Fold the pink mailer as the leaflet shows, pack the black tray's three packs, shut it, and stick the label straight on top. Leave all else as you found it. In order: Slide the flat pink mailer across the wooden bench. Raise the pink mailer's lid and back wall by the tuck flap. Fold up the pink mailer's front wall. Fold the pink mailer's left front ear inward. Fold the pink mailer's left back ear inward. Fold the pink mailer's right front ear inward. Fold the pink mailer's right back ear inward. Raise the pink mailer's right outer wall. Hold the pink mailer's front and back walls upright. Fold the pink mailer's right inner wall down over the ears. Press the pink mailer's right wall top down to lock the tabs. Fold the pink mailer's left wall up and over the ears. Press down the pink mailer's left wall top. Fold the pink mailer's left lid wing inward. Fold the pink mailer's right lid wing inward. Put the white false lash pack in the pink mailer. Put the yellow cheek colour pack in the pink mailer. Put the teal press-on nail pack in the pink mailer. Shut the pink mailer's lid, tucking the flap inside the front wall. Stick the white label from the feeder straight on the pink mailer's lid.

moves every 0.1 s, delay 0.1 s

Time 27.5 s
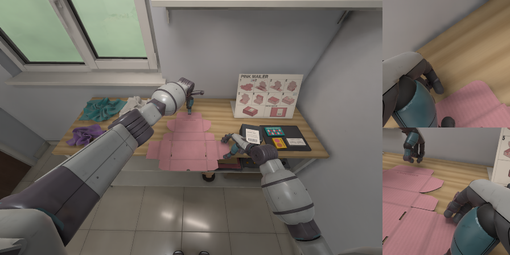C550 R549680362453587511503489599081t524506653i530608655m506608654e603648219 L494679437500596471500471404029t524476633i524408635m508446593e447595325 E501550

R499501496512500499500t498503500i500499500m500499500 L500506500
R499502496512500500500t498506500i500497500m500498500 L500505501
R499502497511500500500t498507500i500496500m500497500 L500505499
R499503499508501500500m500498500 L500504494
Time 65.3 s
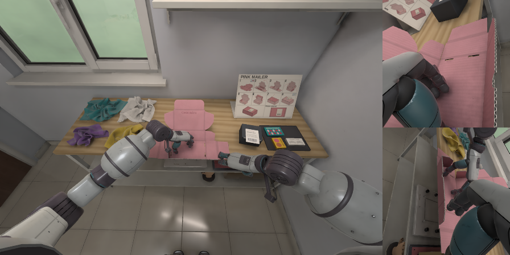C550 R550655321514595528412499547119t521486652i530629654m506630654e654603225 L485682363500600500417500444069t521488653i530398654m506398654e388634266 E501550

hold
Li500495501m500496501
hold
R500499504 Li500494501m500496501
R500498505 Lm500495502
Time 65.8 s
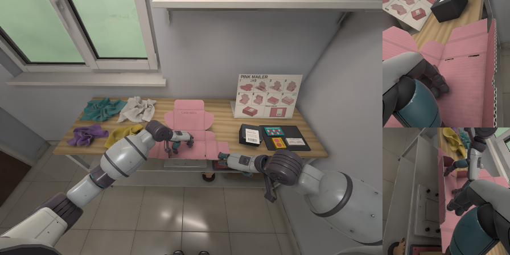C550 R550655321514595528412500547119t521486652i530629654m506630654e654603225 L485682362500600500417500444069t521488653i530398654m506398654e388634265 E501550

Li500493501
Lt501501501
Li500492501m500494502
R500500504 L498520499m500494501
Lt501502500
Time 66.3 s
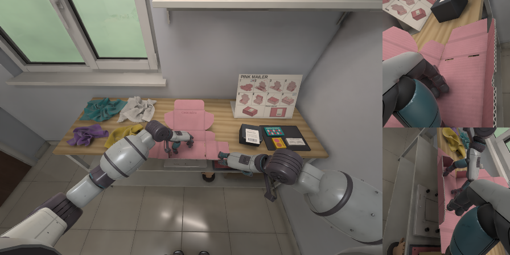C550 R550655321514595528412500547119t521486652i530629654m506630654e654603225 L485682362500600500417500444069t521487654i530398655m506397654e388634265 E501550

Re493512494 Li500491500
Re486522487 Lt501503500m500495501
Re481527484 Li500490500
Re479527484 Lt501503500
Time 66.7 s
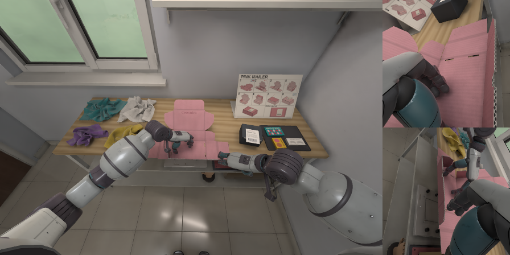C550 R550655321514595528411500547119t521486652i530629654m506630654e651607222 L485682362500600500417500444070t521487653i530398655m506395654e388634265 E501550

Re477528484 Li500490500
R500501503e474530484 Li500489500
Re472530484 Lt501504500
Re470529485 Li500488499
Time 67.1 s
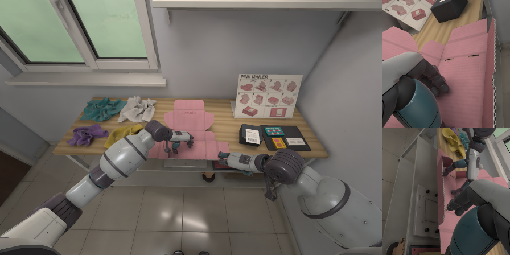C550 R550655321514595528411499546119t521486652i530629654m506630654e642619215 L485682362500600500417500444070t521487653i530398655m506395654e388634265 E501550

Re469528486 Lm499496501
Re467528487
Re472523490 Lt501504500m499496502
hold
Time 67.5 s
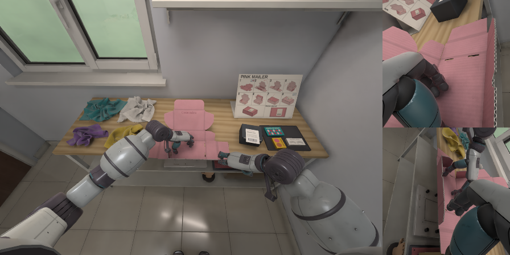C550 R550655321514595528411499546119t521486652i530629654m506630654e630631208 L485682362500600500417500444073t521488653i530393654m506396654e388634265 E501550

Li501493500
hold
Lt500504500i501494500
Li501495501
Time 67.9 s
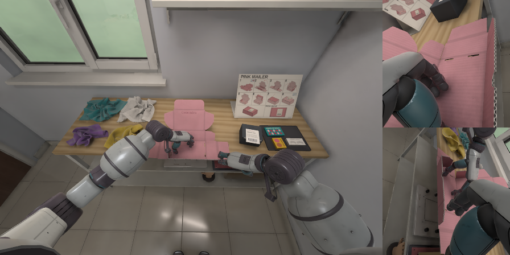C550 R550654321514595528412500547119t521486652i530629654m506630654e626633207 L485682362499600501417500445073t522488653i530393654m506396654e388634265 E501550

R499506502500499499500
R497526501501493496500e500499495 Li500496501
R496546502502488494500e501498495 Lm499495502
R497552509502489495500e499500500 Li500497500
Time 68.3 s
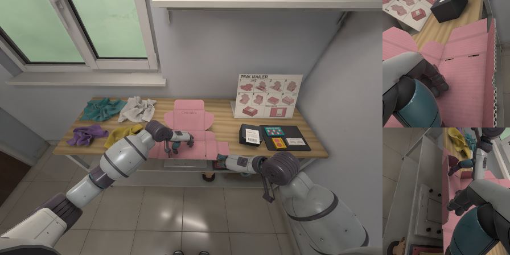C550 R549661321516594530409502541119t521486652i530629654m506630654e626633207 L485682362500600501417500444073t521488653i530393655m506396654e388634265 E501550

R498545518501492497500e496504509
R499530525e494507518
R500518528498499500500e494508523 Li501498500
R500508528497500501500e494507526
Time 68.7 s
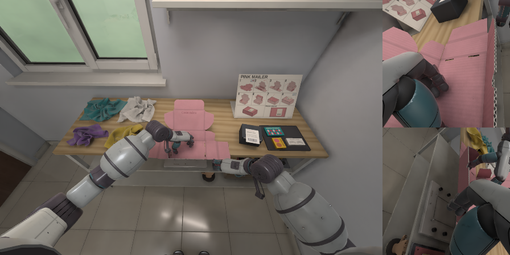C550 R548677328517593533405506532119t521486652i530629654m506630654e625635210 L485682362500600501417500444073t521489653i530394655m506396654e388634265 E501550

R499500529496500502500e494505529 Lm499494502
R496496528494500503500e492506534 Li501499500
R493494530491501503500 Lt500503501
R487491534489501504500m500501500
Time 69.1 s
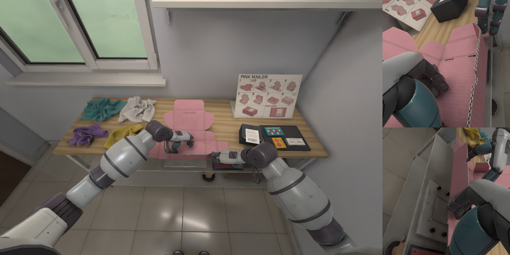C550 R547677339514595526405505531119t521486652i530629654m506629654e622637223 L485682362500600501417500444073t521489653i530394654m506397654e388634265 E501550

R482488536488501504500 Li500500501
R474491528485501505500m499502500 Lm499493502
R469497517485501505500 Lt500499500i500502501m500498501
R470503503488501504500 Lt500495500i500504500m500501500
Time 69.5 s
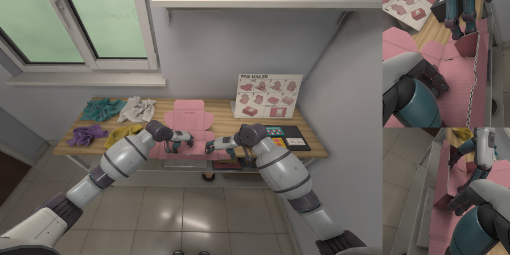C550 R538673349508599507405506531119t521486652i530628654m506630655e614640243 L485682362500600501417500444073t521489654i530395655m506397654e388634265 E501550

R474507491492501503500i500502499 Lt501490499i500507499m500502499
R481509484 Lt501489499i500508499
R488509484i501503499m500499500e494507486 Li500508500m500502500
R494506491i501505498 Lt500491500i500507501
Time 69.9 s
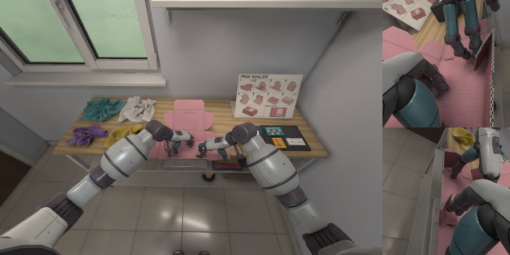C550 R528675344505600498405506532119t521486652i529626655m505631654e607642248 L485682362499600500417499444072t521488653i530394654m506397653e388634265 E501550

R501501501i501506498 Lt500494500i500506501m500500501
R514489516502500499500 Lt500497500i500504501
R527481525504501498500i501506498 Lt500498500
R537483521503505500500i501503499 Lt500499500i500503500m500499500
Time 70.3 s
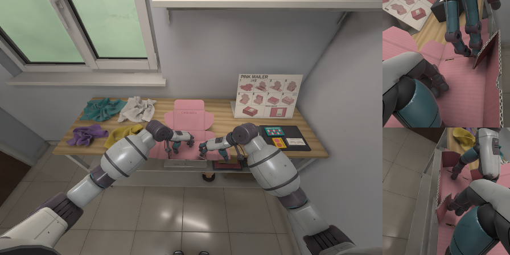C550 R531672347506600501406505532119t521486652i530630653m505630654e608643247 L485682362500600500417500444069t521486653i530395654m506397654e389634265 E501550

R539491512500509503500i500499500 Lt500499500
R530498507496513505500 Lt500500501i500502500
R520500507492514507500 Lm500499501
R514502508489514508500e493505497 Lt500501500
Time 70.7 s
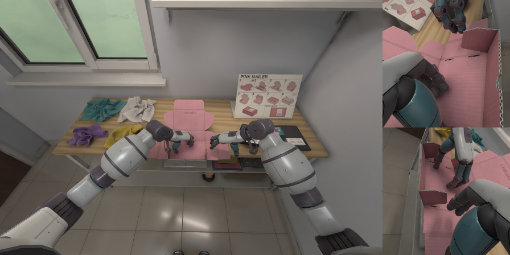C550 R545668351501600498411502546119t521486652i530629653m505630654e614639245 L485682362499600500417499444070t521486653i530394654m506397654e388634266 E501550

R512503511489515508500e492505500
R512504513489515508500e492504502
R512504517490514509500
R511505523491514509500
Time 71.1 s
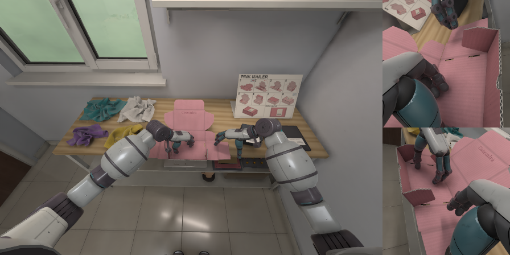C550 R550669355486598483422500563119t521486652i530630653m505630654e611641245 L485682362500600500417500444070t521487653i530395654m506398654e389634265 E501550

R510507527491515509500
R510507532491515509500 Lm500498501
R510507535492515509500
R510507537493516509500
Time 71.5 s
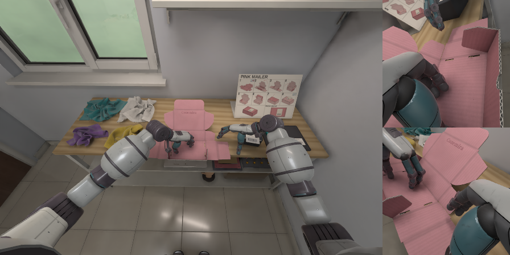C550 R553671366468592475438499578119t521486652i530630653m505630654e606642250 L485682362500600500417500444070t521486653i530395654m506398654e389634265 E501550

R508508533493514509500
R505506520496508505500
R502503508499503501500
R500502501
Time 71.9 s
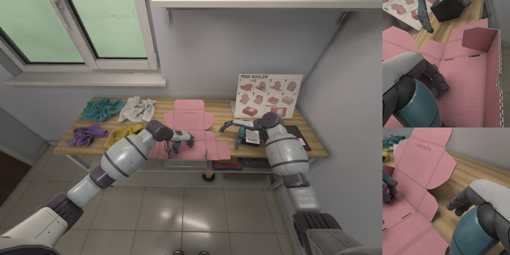C550 R555672376455585474451500587119t521486652i530630653m505630654e601642258 L485682362500600500417500444070t522487653i530395654m506398654e388634265 E501550

hold
hold
hold
R499503502
R499504501
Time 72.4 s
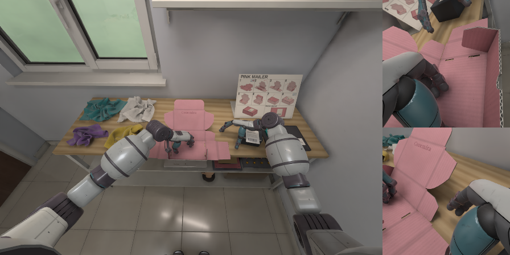C550 R555672376455586475451500587119t521486652i530630653m505630654e602642257 L485682362500600500417500444070t521487653i530395654m506398654e389634265 E501550

hold
hold
R500502502
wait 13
R499503503
R493509510
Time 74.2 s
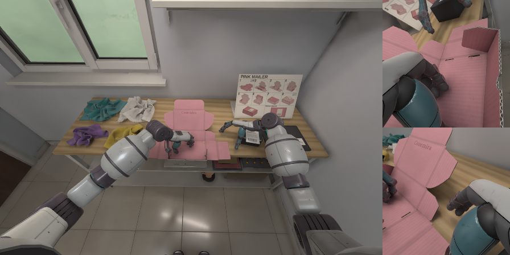C550 R555673376455586475451500587119t521486652i530630653m505630654e601642257 L485682362500600500417500444070t521487653i530395654m506398654e389634265 E501550

R485516516
R476515513
R472508504
R479500489501498499500
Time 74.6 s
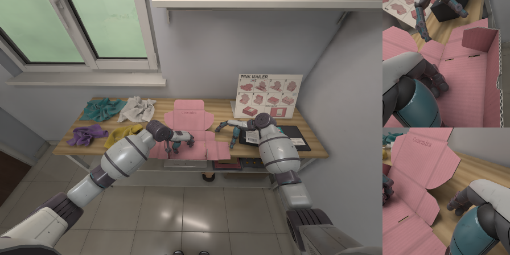C550 R548677380455586474451501587119t521486652i530630653m505630654e597643261 L485682362500600500417500444070t522487653i530395654m506398654e388634265 E501550

R490495475502496497500
R495492471504494493500e509505476
R493491474506491490500
R490492482508489489500
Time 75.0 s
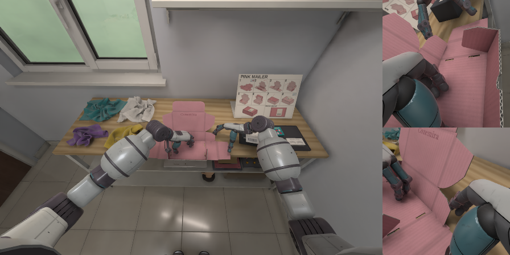C550 R544674370463590476446500584119t521486652i530630653m505630654e598645254 L485682362500600500417500444070t521487653i530395654m506398654e388634265 E501550

R488494490509488488500
R487497494509488488500
R485498496509487489500
R482500499509487490500i502500500
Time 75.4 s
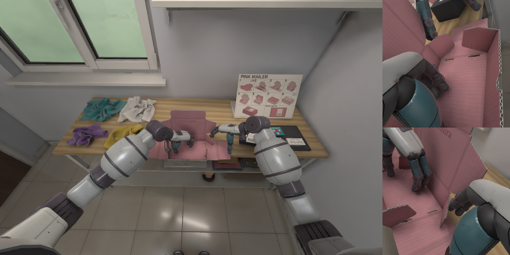C550 R540672365483597485432500574119t521486652i529629653m505630654e602644252 L485682362500600500417500444070t521487653i530395654m506398654e388634265 E501550

R480501502509487491500
R477504502510486491500m501501500
R474507502511485491500i502501500
R475511502511485491500i501500500
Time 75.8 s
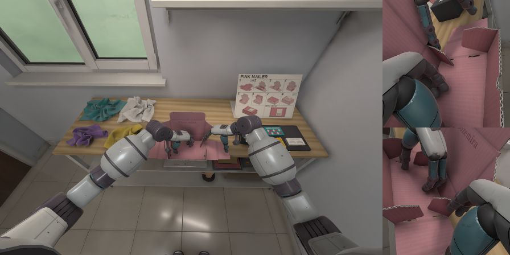C550 R533672366497600498421499561119t521486652i530626654m503627655e602643254 L485682362499600500417500444070t521488653i529396654m506399654e388634265 E501550

R475516502510484491500i501499500m503505499
R479520506509483491500i500499500m505508499
R484522510508483491500m507510498
R488517508504487492500m509511498
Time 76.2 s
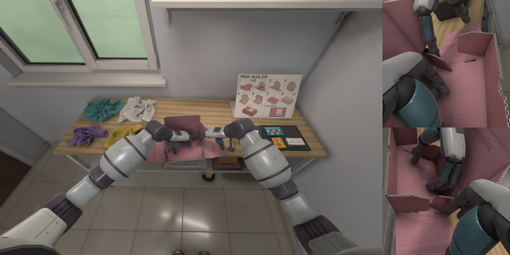C550 R528675369504599517412495547118t521486652i531624655m498624655e602643254 L484682363499600500417500444068t521491653i529404653m506400653e388634265 E501550

R491512503i499504499m510510498
Ri499505499m510509498
R494506500m510509498
Ri500502500m511508498
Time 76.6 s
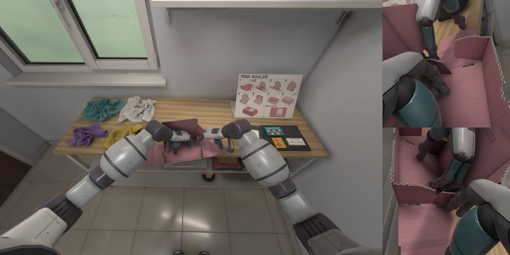C550 R527678370505598519409497541119t521486652i530629654m502630654e602643255 L485682362499600500417500444069t521491653i530404653m506399653e388634265 E501550

Rm511506498
Rm511506498
Rm510505499
R496500496497499498500
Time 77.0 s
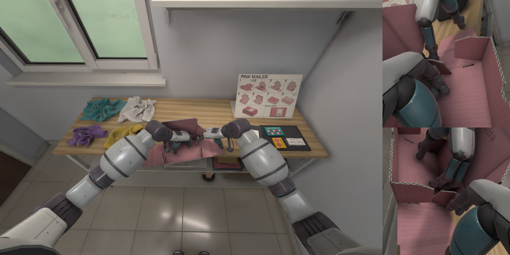C550 R527677371506598519409498542119t521486652i530628654m506631654e602642256 L484682362499600500417500444069t521491653i530404653m506400653e388634265 E501550

R497493491492504501500
R501486489489508504500m509503499e496502500
R507483490489510506500
R515485492489510507500m506500499
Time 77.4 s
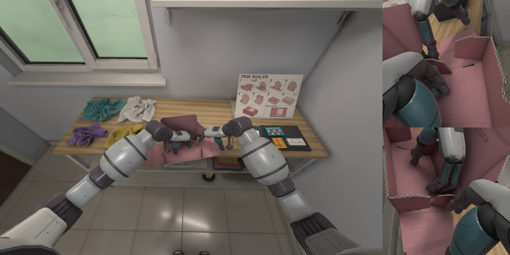C550 R528674366504600506415500553119t521486652i530628654m510635654e601643255 L485682362500600500417500444069t521491653i530404653m506399653e388634265 E501550

R524489496490511508500i500502499m505498500
R532492491494508509500m502497500
R536494478502502507500m499497501
R534495468510496505500m495497501e530497447
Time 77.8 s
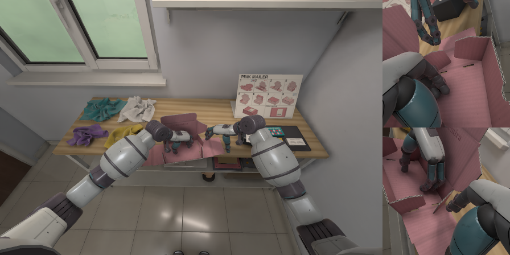C550 R538668362492600496423497564119t521486652i530626655m515634653e604643252 L485682362500600500417500444069t521491653i530404653m506399653e388634265 E501550

R528496464514492502500m494497501e528495442
R523502463516491502500m493498501e525492438
R520509460517492503500e522490431
R519521456515494506500e514490425
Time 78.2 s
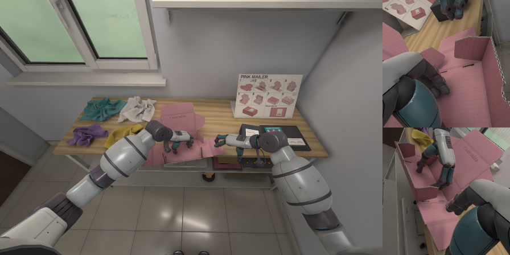C550 R549667348488598516417481553119t521486652i530625655m507631655e616641229 L485682362499600500417500444069t521491653i530404653m506399653e388634265 E501550

R517531455512496509500e504490425
R515538457511499511500e495491429
R514542457509501512500e485494433
R511535466507501510500e483497451
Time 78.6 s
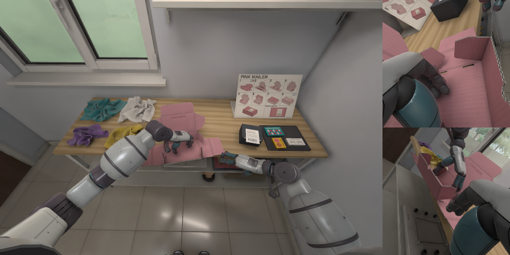C550 R555678329474591533419461544119t521486652i530625655m506630655e620637198 L485682362499600500417500444069t521491653i530404653m506399653e388634265 E501550

R506519485
R502507499
R500503503499500500500
hold
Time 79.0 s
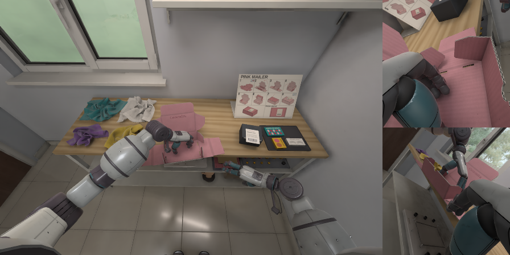C550 R557684323468587538422453542119t521486652i530625655m506630655e615636185 L485682362499600500417500444069t521491653i530404653m506399653e388634265 E501550

hold
hold
R504490519493501495500
R507479537488503491500e526497547
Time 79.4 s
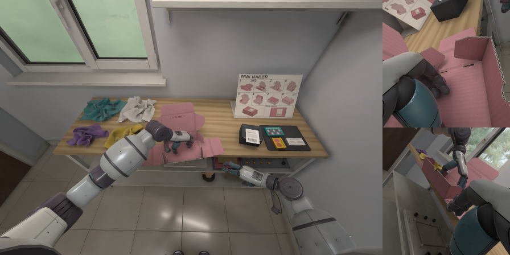C550 R557685323468588537422454543119t521486652i530625655m506630655e615636186 L485682362499600500417500444069t521491653i530404653m506399653e388634265 E501550

R508473547485505489500e523499560
R504478544485506489500e512503560
R497480541487509491500
R489486536488512493500
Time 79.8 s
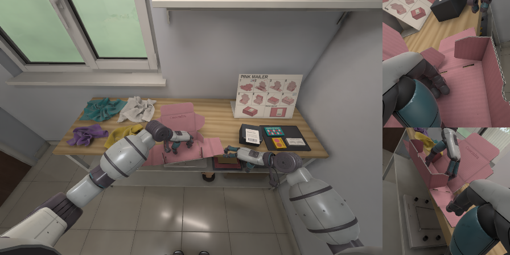C550 R560674340485597520420476556119t521486652i530625655m506630655e623636208 L485682362499600500417500444069t521491653i530404653m506399653e388634265 E501550

R482491532489515494500
R478494530491516495500
R476496528492516495500
R476496528491516495500
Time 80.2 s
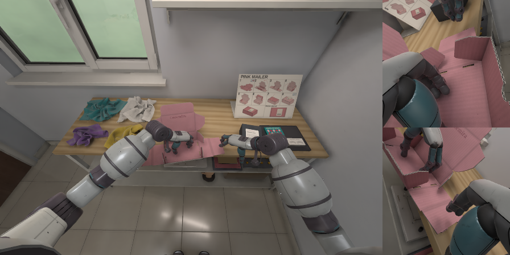C550 R553670352496600507433492574119t521486652i530625655m506630655e616641227 L485682362499600500417500444069t521491653i530404653m506399653e388634265 E501550

R476496528491517496500e461515539
R476497528492517496500
R476498528492516495500
R477500529492515495500
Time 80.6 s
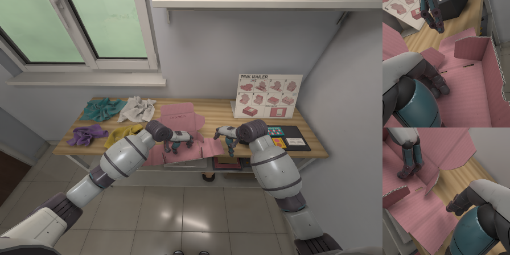C550 R543668362502600494453506588119t521486652i530625655m506630655e600647243 L485682362499600500417500444069t521491653i530404653m506399653e388634265 E501550

R481513530493512496500
R485526529496508497500 L499517498
R492531520498504499500 L499512498
R497527509 L499508498
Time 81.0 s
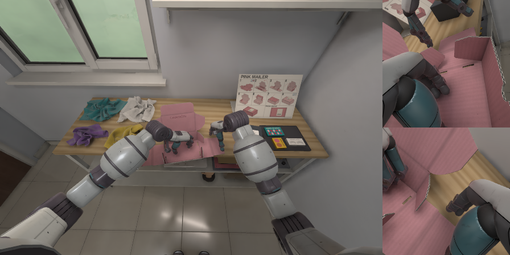C550 R535674372505599485468516593119t521486652i530625655m506630655e587648257 L485682362499600500417499444068t521490653i530404653m506399653e388634265 E501550

R501516502 L499507498
R501507500 Li500493501
Lt500501500i500492501
Lt500501500i500491501m499497501
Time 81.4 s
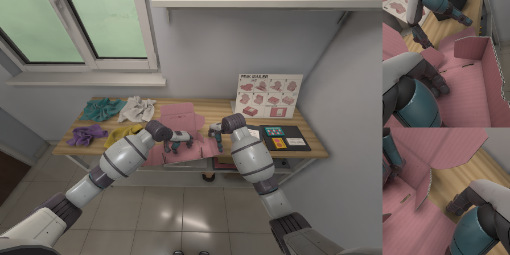C550 R535678373505599485468516594119t521486652i530625655m506630655e585649257 L484682361498600500417498444067t521488653i530402654m506398654e388634265 E501550

Li500490501
Li500489501
R501503499 Li500489501m500497501
R501503498 Li501489500m500497501
Li501489500
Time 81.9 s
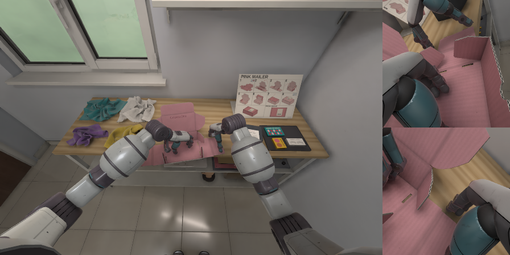C550 R535679373505599485468516593119t521486652i530625655m506630655e585649256 L484681361498600499417498444071t521488653i530398655m506396655e388634265 E501550

hold
hold
R501504495
R502505490
R502505486500504500500 Li500495499m500497500
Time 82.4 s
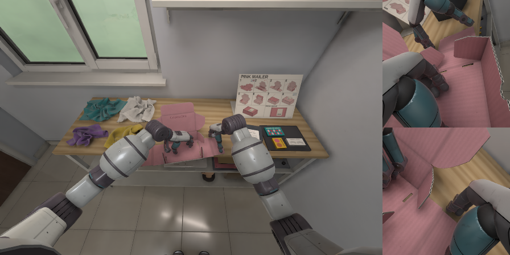C550 R536679372505599485468516593119t521486652i530625655m506631655e586649255 L485681361499600500417499444073t521488653i530394655m506396654e388634265 E501550

R501505486499507500500m500498500
R501504486499509500500 Li500496500
R501504487498509500500i500505498m500497500 Lm500497501
R500504487498509499500i500506498m500496501 Li500497500
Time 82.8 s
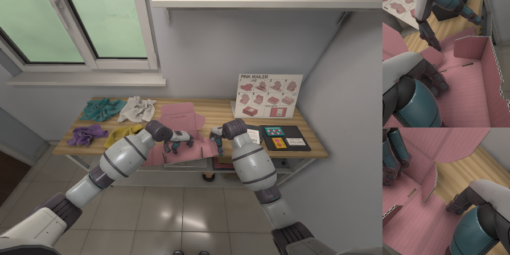C550 R536679367503599486476514596119t521486652i530626655m506633654e585651249 L484682361499600500417499444073t521489653i530393654m506396654e388634265 E501550

R500504488498508499500m500493501 Li499498500
R500504491498505500500m500491502 Li499499500m500499501
R500502496498502500500i500501499m500490502
R499497500m501489502 Li499500500
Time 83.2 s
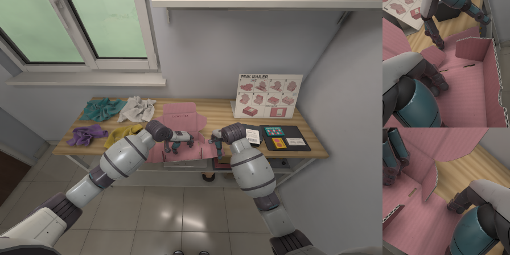C550 R536679362502599486486514598119t521486652i530631653m505635653e583653244 L485682361499600500417499444075t521489653i530393654m506394654e388634265 E501550

R499491502 Li500501500m500500501
R499486503i500503499m501491501 Li500501501m500500502
R500486503m501492501 Li500502501m500500502
R500491502m500493501
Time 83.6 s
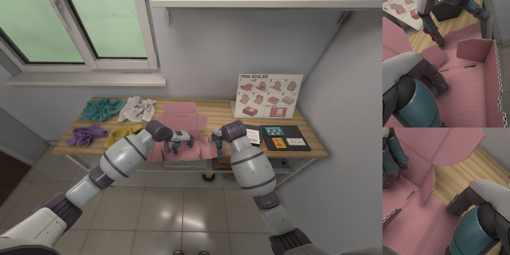C550 R536676363502599485487515598119t521486652i530626655m506630654e583652246 L485682361499600500417499444074t521489653i530393654m506395654e388634264 E501550

Rm500495501
Rm500504500 Li500502500m500500501
Rm500506499 Li500503500
hold
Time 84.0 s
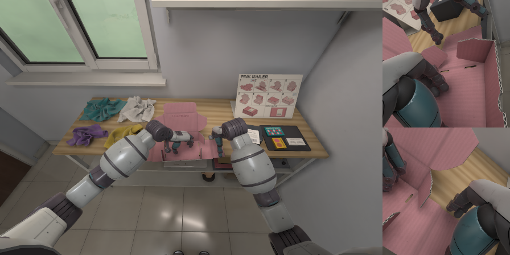C550 R536673363502599484486516598119t521486652i530628654m506625655e583652247 L485681361499600500417499444074t521489653i530394655m506395655e388634265 E501550

Lm499500501
R499500501m500501500
R499499501 Li499504499
hold
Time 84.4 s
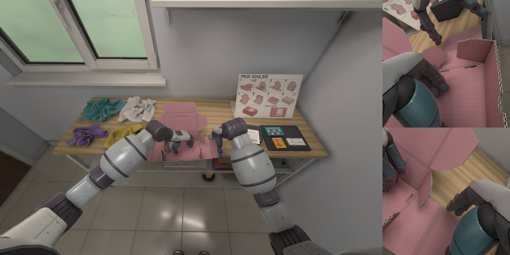C550 R536673363502599484486516598119t521486652i530628654m506630654e582652247 L485681361499600500417499444073t521489653i530394655m506395655e388634265 E501550

hold
Li500499500
hold
R499504505500498500500 Li501498500
R497511514500494500500
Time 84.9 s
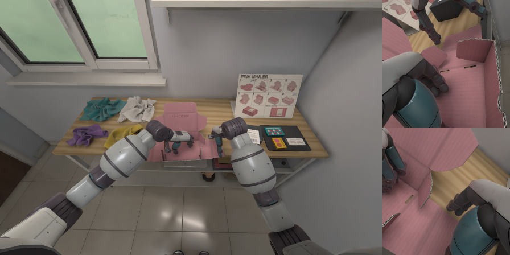C550 R536673363502599484486516598119t521486652i530628654m506630654e582652248 L485682361499600500417499444072t521489653i529397654m506395655e388634265 E501550

R496516517500493500500 Lm500501500
R497517511
R499514503500499500500
Li500499501m500501501
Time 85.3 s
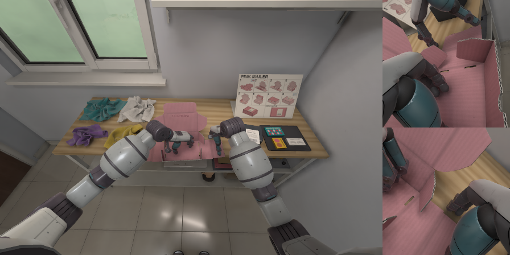C550 R534679368504599484479516597119t521486652i530628654m506630654e583651251 L485682361499600500417499444072t521489653i530396654m506395654e388634264 E501550

hold
Rm499500500
R500503501
R500503499 Lm500502501
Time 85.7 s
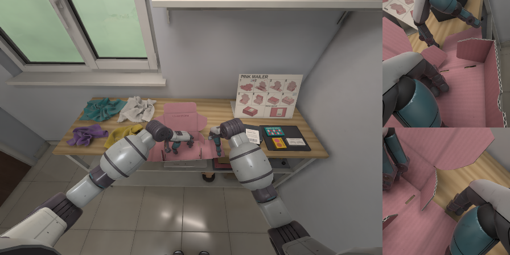C550 R534679368504599485479515597119t521486652i530628654m506631654e583651250 L485682361499600500417499444073t521489653i530396655m506395654e388634265 E501550

R501504496
R501504493m500499501
R500504490498503500500 Li499499500m500503501
R500504488498505500500
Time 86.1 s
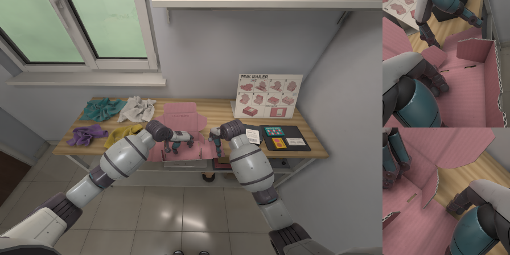C550 R535680366503599486480514597119t521486652i530628654m506634654e583652249 L485682361499600500417499444072t521489653i530396655m506395655e388634265 E501550

R499504488498506500500m500494501
R499504490m500493502
R500504495498502500500
R501501499i500502499m500493502
